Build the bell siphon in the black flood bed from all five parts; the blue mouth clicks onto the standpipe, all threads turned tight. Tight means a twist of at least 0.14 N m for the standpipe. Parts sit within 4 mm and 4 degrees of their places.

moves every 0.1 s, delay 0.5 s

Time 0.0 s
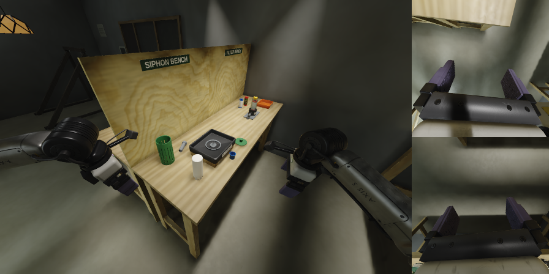C536 R569598323490599510544495589094e591571241 L439587317517597516574498433094e354554284 E536536

hold
B501500500
B505500500
B511500500
B518500500
B523500500
B528500500
B533500500
B538500500
B543500500
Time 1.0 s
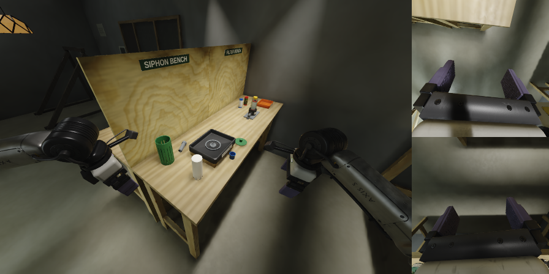C536 R569598323490599510544495589094e591571241 L439587317517597516574498433094e354554284 E536536

B548500500
B552499500
B555499500
B559500500
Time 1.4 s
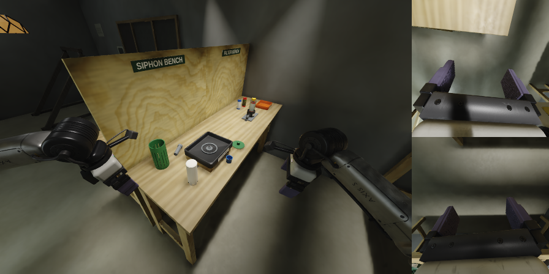C536 R569598323490599510544495589094e591571241 L439587317517597516574498433094e354554284 E536536

B563500500
B566500500
B568500500
B570500500
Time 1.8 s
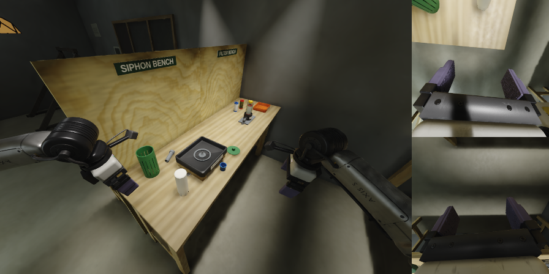C536 R569598323490599510544495589094e591571241 L439587317517597516574498433094e354554284 E536536

B572500500
B573500500
B574499500
B575499500
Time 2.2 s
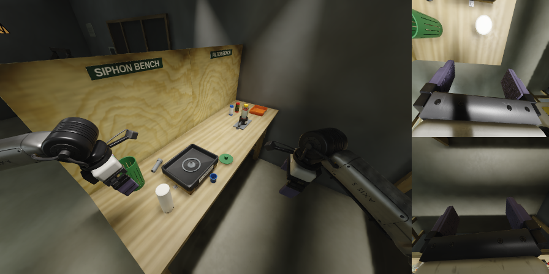C536 R569598323490599510544495589094e591571241 L439587317517597516574498433094e354554284 E536536

B575500500
B575500500
B574500501
B572500501
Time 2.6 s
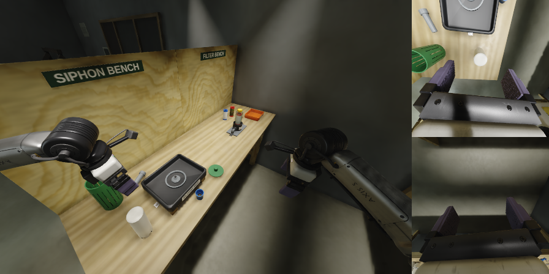C536 R569598323490599510544495589094e591571241 L439587317517597516574498433094e354554284 E536536

B570500500
B569500500
B567499500
B564499500
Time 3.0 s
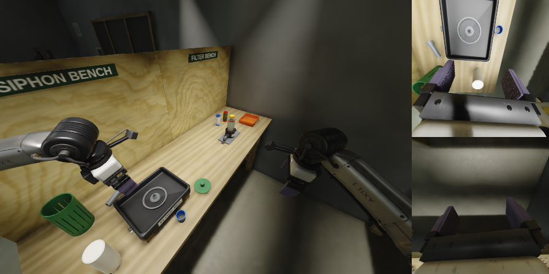C536 R569598323490599510544495589094e591571241 L439587317517597516574498433094e354554283 E536536

B560500500
B556500500
B553500500
B549500500
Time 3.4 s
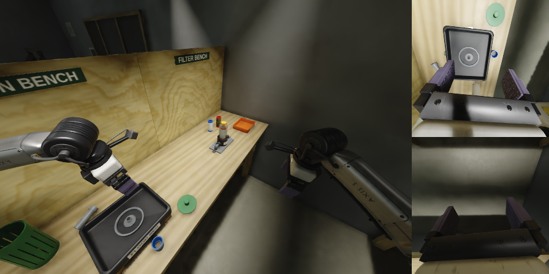C536 R569598323490599510544495589094e591571241 L439587317517597516574498433094e354554284 E536536

B544500500
B539500500
B534499500
B530499500
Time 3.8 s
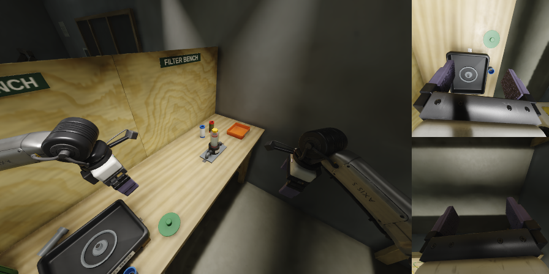C536 R569598323490599510544495589094e591571241 L439587317517597516574498433094e354554283 E536536

B524500500
B519501500
B513500500
B507499500
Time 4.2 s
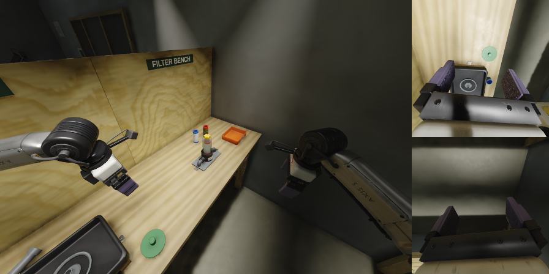C536 R569598323490599510544495589094e591572241 L439587317517597516574498433094e354554283 E536536

B502500501
B500501505
B500500512
B500499519
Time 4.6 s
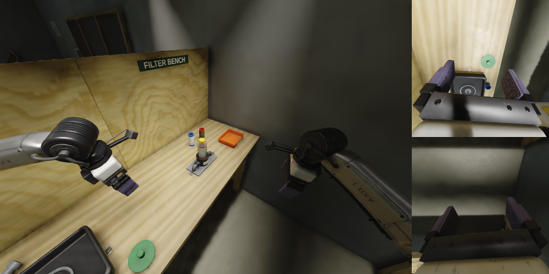C536 R569598323490599510544495589094e591572241 L439587317517597516574498433094e354554283 E536536

B500500526
B500501532
B500500539
B500499545
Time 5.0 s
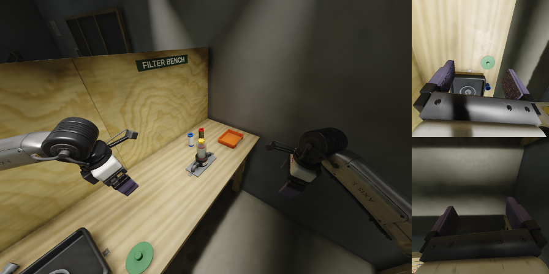C536 R569598323490599510544495589094e591571241 L439587317517597516574498433094e354554284 E536536

B501500551
B501500557
B500500562
B500500566
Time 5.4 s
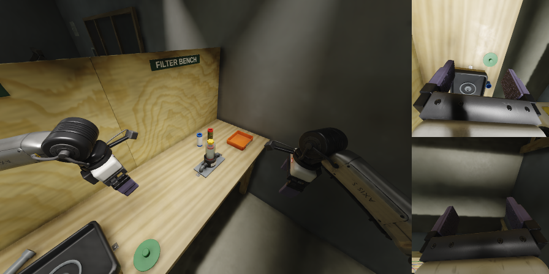C536 R569598323490599510544495589094e591571241 L439587317517597516574498433094e354554284 E536536

B500500571
B500500575
B500500578
B500500580
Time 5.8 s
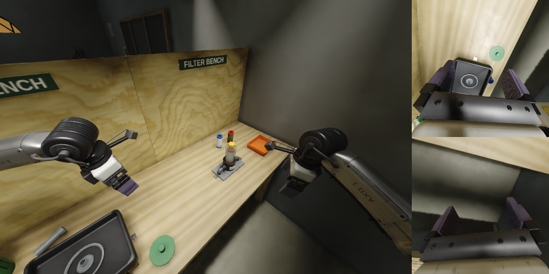C536 R569598323490599510544495589094e591571241 L439587317517597516574498433094e354554283 E536536

B500500582
B500500583
B500500585
B500500585
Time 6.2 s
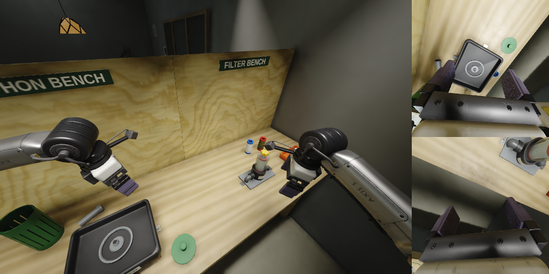C536 R569598323490599510544495589094e591571241 L439587317517597516574498433094e354554283 E536536

B500500585
B500500584
B500500583
B500500581
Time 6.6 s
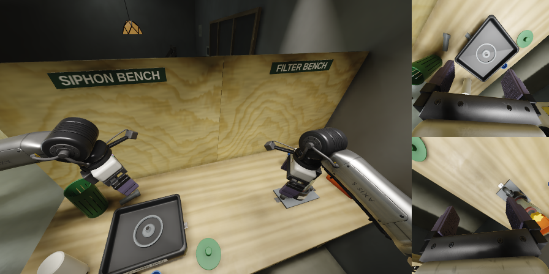C536 R569598323490599510544495589094e591571241 L439587317517597516574498433094e354554283 E536536

B500500578
B500500575
B500500571
B500500567
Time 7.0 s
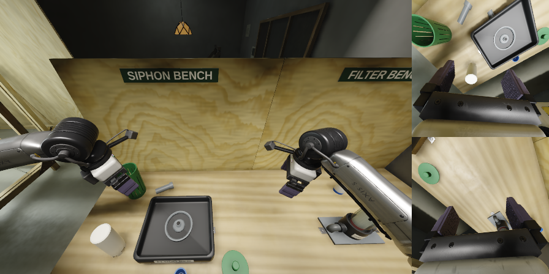C536 R569598323490599510544495589094e591571241 L439587317517597516574498433094e354554283 E536536

B500500563
B500500558
B500500552
B500500546
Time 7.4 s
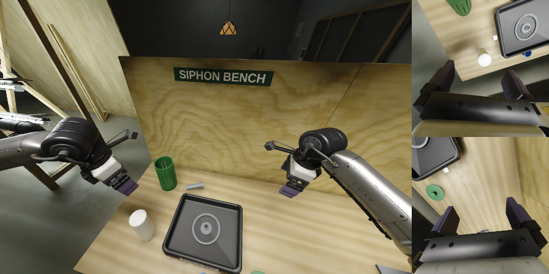C536 R569598323490599510544495589094e591571241 L439587317517597516574498433094e354554283 E536536

B500500540
B500500534
B500500528
B500500521
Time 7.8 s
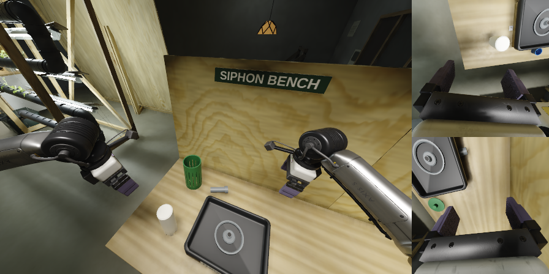C536 R569598323490599510544495589094e591571241 L439587317517597516574498433094e354554283 E536536

B500500513
B500500506
hold
hold
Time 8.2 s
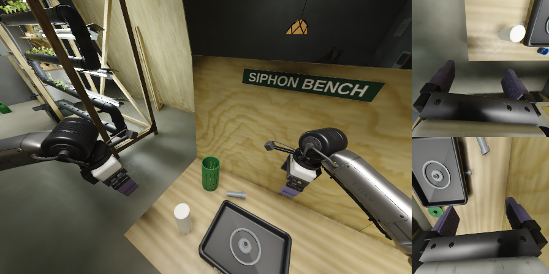C536 R569598323490599510544495589094e591571241 L439587317517597516574498433094e354554283 E536536

hold
hold
E496504
E476520
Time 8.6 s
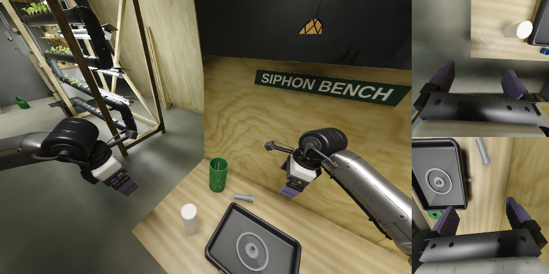C536 R569598323490599510544495589094e591571241 L439587317517597516574498433094e354554283 E536536

E446546
E414573
E395591
E394591
E413575
